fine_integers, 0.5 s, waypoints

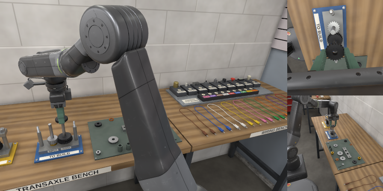R 551 250 137, 0 0 -100, 100 -3 0, 42. Base. Camera -138 215 564, 82 -36 -45, -38 -92 6
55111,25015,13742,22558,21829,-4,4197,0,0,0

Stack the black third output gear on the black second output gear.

55035,24830,12942,22522,21952,50,3199,-30,49,1
